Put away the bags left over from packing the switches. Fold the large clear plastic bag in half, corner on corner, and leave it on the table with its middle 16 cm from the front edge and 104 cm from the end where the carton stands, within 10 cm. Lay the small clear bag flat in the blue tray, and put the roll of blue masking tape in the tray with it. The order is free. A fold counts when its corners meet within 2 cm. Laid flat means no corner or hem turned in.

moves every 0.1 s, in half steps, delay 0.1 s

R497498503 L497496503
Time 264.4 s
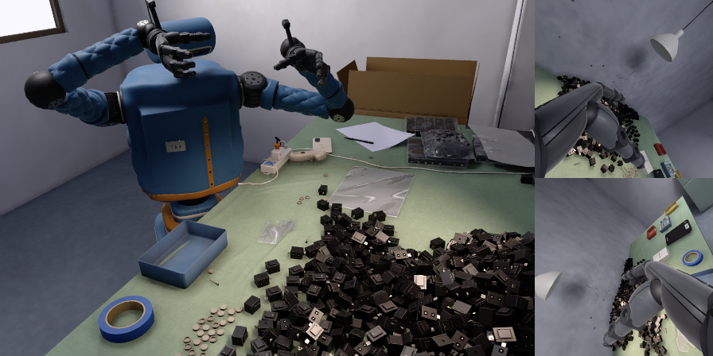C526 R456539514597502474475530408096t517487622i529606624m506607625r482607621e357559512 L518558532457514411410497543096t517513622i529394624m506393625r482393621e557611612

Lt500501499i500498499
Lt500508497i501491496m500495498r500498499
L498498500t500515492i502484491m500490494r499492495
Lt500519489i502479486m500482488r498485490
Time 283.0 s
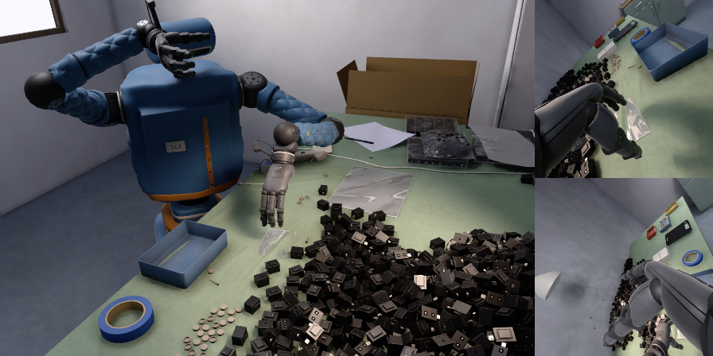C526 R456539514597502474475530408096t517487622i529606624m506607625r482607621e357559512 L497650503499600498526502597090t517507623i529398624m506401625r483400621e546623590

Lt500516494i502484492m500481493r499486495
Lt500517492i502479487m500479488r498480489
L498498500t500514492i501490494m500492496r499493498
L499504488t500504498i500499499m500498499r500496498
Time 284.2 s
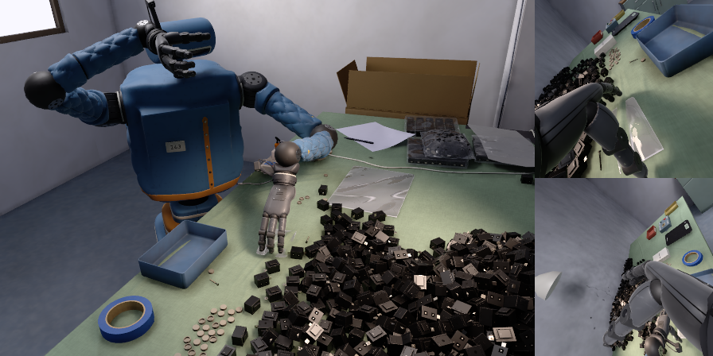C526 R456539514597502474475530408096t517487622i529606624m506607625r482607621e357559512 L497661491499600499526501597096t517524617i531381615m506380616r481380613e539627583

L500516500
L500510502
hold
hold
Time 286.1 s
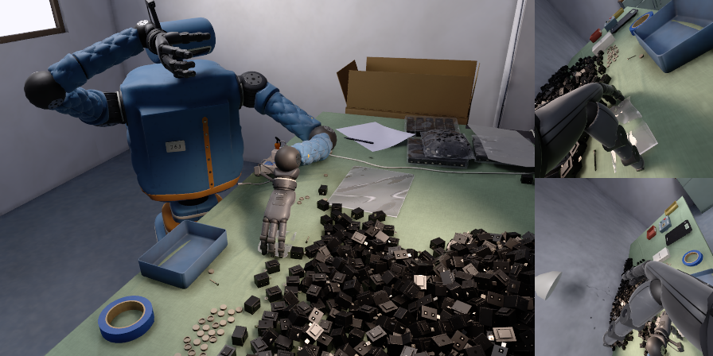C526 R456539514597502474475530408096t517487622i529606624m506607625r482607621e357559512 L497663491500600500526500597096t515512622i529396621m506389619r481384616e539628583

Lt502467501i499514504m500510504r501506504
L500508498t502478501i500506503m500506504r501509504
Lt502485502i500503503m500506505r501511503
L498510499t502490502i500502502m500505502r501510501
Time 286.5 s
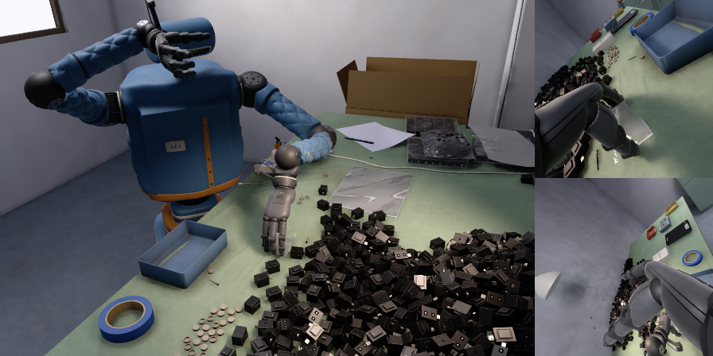C526 R456539514597502474475530408096t517487622i529606624m506607625r482607621e357559512 L497662491500600500526500597077t515497624i528408626m506399624r482395621e539627582

L498510500t502496502i500498501m500502501r500504500
Lt502503500i501494499r500501500
L499508502t501513498i501488497m500494500r500496500
Lt501514496i501490497r500496500
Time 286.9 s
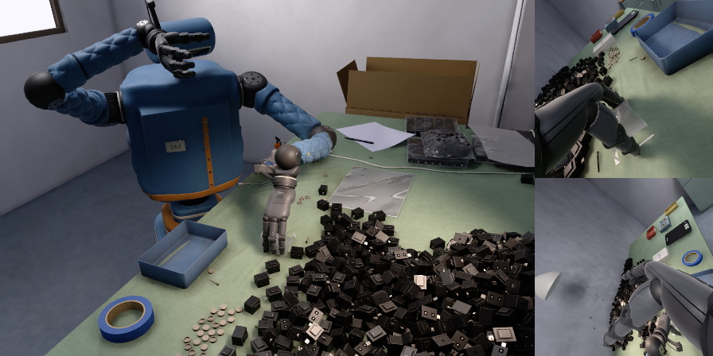C526 R456539513597502474475530408096t517487622i529606624m506607625r482607621e357559512 L497662490500600499526501597079t516499625i528406627m506401625r483399621e539627582

Lt501513496m500494499
Lt501505499
Lt500501500m500494500
Lm500493500
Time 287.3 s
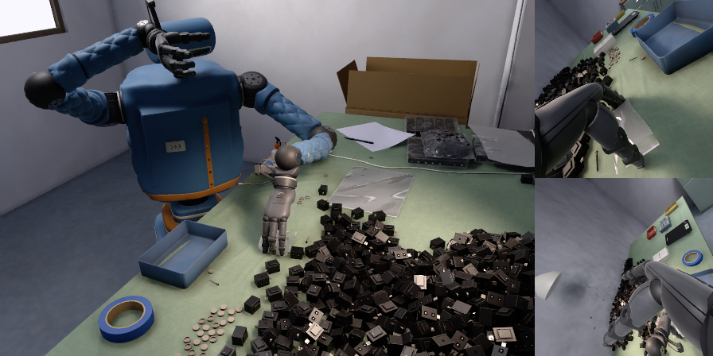C526 R456539514597502474475530408096t517487622i529606624m506607625r482607621e357559512 L497662491499600498526502597096t517513622i529398625m506399624r482396621e539628583

Lm500492500
Lt500496501i500499500m500499500r500502500
Lt500488503i500505501m500505500r501507500
L498502500t500473505i499514503m500510501
L499502502t501460503i498522502m500516500r501507500
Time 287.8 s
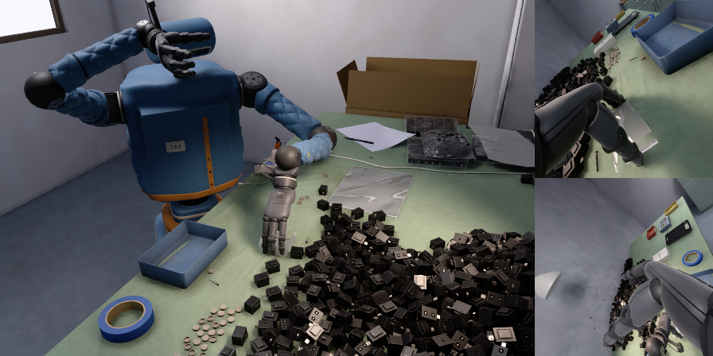C526 R456539514597502474475530408096t517487622i529606624m506607625r482607621e357559512 L497662491499600498526502597087t516505624i528404626m506400625r483401621e539628583

Lt501471502i499514501m500511500r500505500
Lt501485501i500505499r500505500
Lt501496499i501497498r500505500
hold
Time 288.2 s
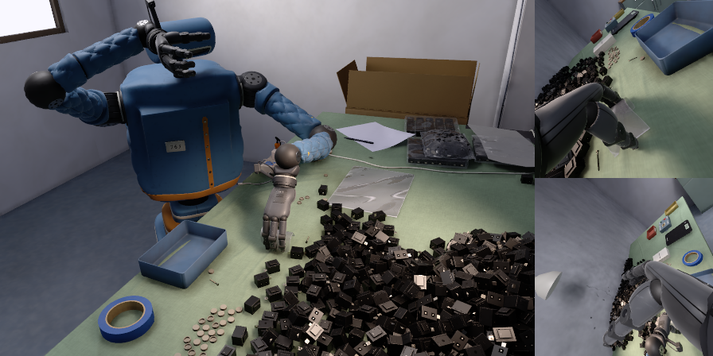C526 R456539514597502474475530408096t517487622i529606624m506607625r482607621e357559512 L497662491500600500526501597059t516489626i527417626m506410625r483408621e539627583

Lt501498499r500504500
Lt501488499i500504500m500504500r500504500
Lt501491499i500504500r500504500
Lt502480497i499509499m500507499r500503500
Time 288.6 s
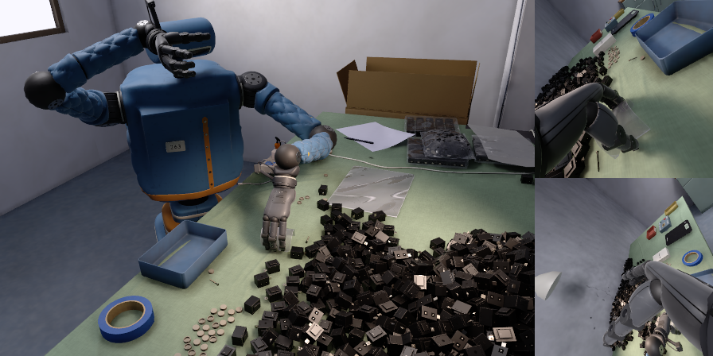C526 R456539514597502474475530408096t517487622i529606624m506607625r482607621e357559512 L497662491500600500526500597059t516490625i527417626m506413625r484412621e539627582

L498506500t502477496i499510498m500507499r500505500
Lt502476495i499511498m500509499r501507500
Li499510498m500512499r501511500
L498504500496500501500t501493498i500505499m500509499
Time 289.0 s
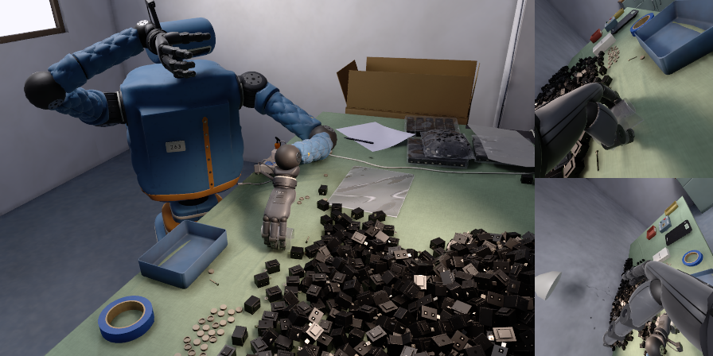C526 R456539513597502474475530408096t517487622i529606624m506607625r482607621e357559512 L497662491500600500526501597029t517471622i526429624m506422624r484419621e539627583

Lt500508502i500497501m500500501r500501500
Lt499515503i501493501m500495501
L499502504t499520502i501488501m500491501r499494500
L499504504500500498500t499520502
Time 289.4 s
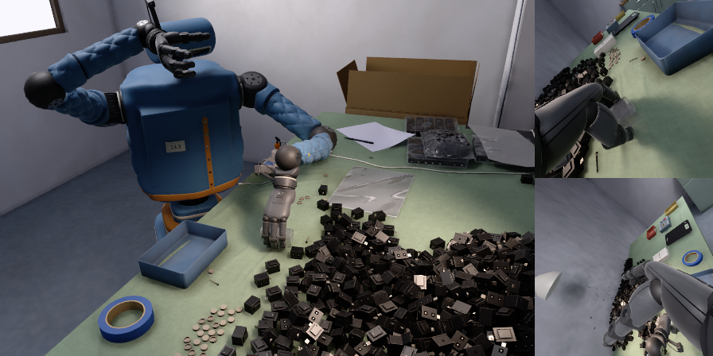C526 R456539514597502474475530408096t517487622i529606624m506607625r482607621e357559512 L497662490499600498526502597031t518472622i526426624m506424624r485423621e539628583

Lt499519501
Lt499517501
Lt498515500
Lt498513500
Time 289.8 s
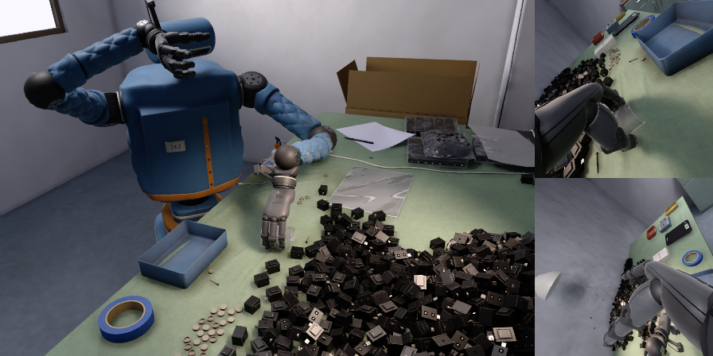C526 R456539514597502474475530408096t517487622i529606624m506607625r482607621e357559512 L497662490499600497526503597052t517487623i527419624m506419624r484419621e539628583

hold
hold
Lt500499500i500502500m500501500r500504500
Lt500491500i500505500m500502500r501506500
L501504504t501487500i499507500m500503500
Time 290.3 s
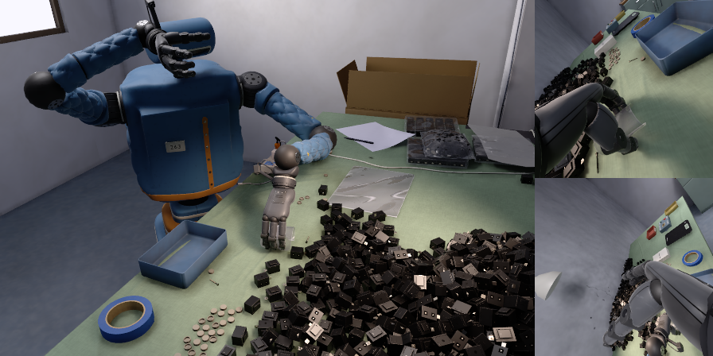C526 R456539514597502474475530408096t517487622i529606624m506607625r482607621e358559512 L497662491500600498526502597051t517488623i526421624m506420624r485422621e539628583

Lt501487500i500506500m500504500r500504500
L500504500t501487499i500505500m500504500r500503500
L500504500t500488499i500504500m500504500r500504500
L500502500t500488498i500504499m500504499r500504500
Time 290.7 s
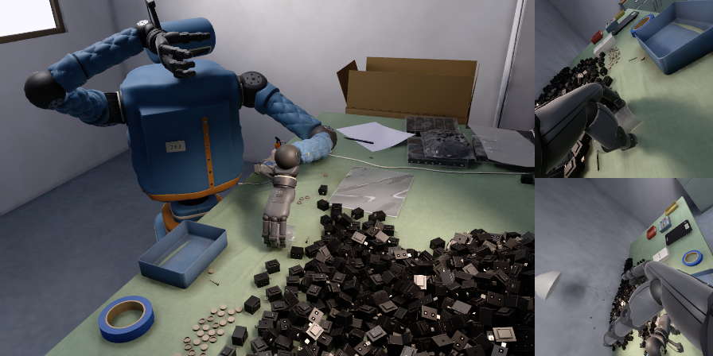C526 R456539514597502474475530408096t517487622i529606624m506607625r482607621e357559512 L497662491500600498526502597039t517482624i526428624m506425624r485427621e539628583

Lt500489498i500504499m500504499r500504500
Lt501491499i500504500m500504500r500504500
Li500503500m500503500r500504500
Lt500494499i500503500m500503500r500503500
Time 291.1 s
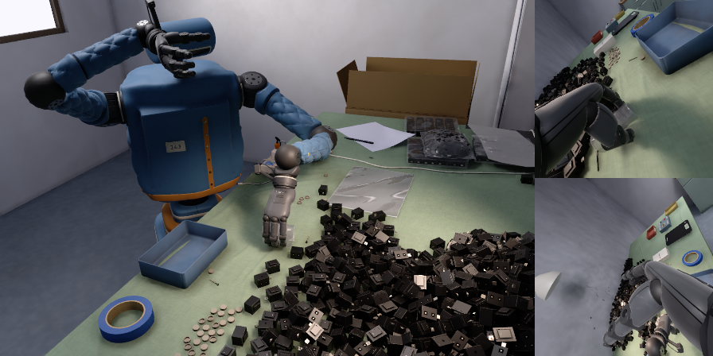C526 R456539513597502474475530408096t517487622i529606624m506607625r482607621e357559512 L497662491500600498526502597026t517473622i525433624m506429624r485432621e539628583

L498500500t500494499i500503500m500504500r500504500
Li500503500
Lt500495500i500503500m500503500r500503500
Li500503500m500503500r500503500
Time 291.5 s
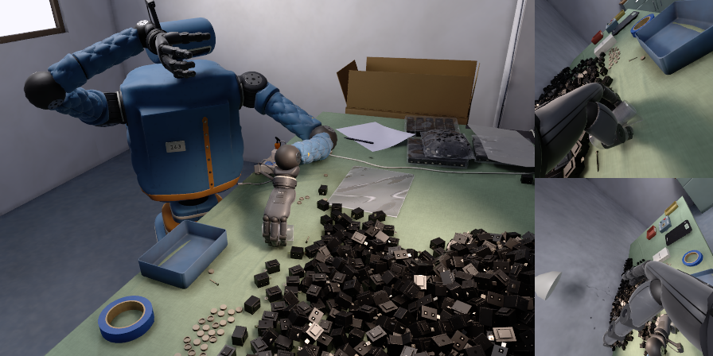C526 R456539514597502474475530408096t517487622i529606624m506607625r482607621e357559512 L497662491500600498526502597017t517469622i525437624m506434624r486436621e539628583

Lt501495499i500503499m500503500r500503500
Lt501494499i500503500m500503500r500503500
Li500503500m500503500r500503500
hold
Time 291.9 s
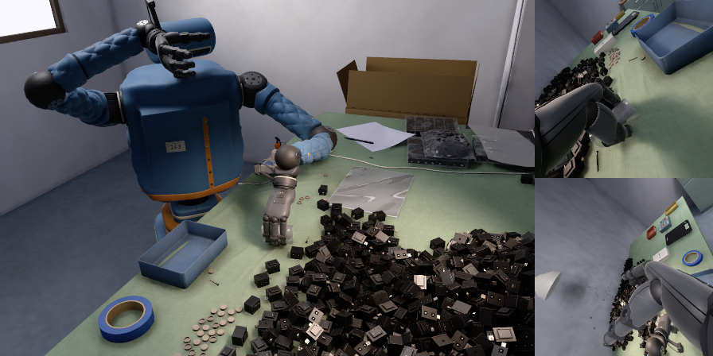C526 R456539514597502474475530408096t517487622i529606624m506607625r482607621e357559512 L497662491500600498526502597009t518464622i525440624m506437624r486440621e539628583

Lt500496499i500503499m500502499r500503500
Lm500502500
Lt500499500i500501500r500502500
Lt500502501i500499501m500500501
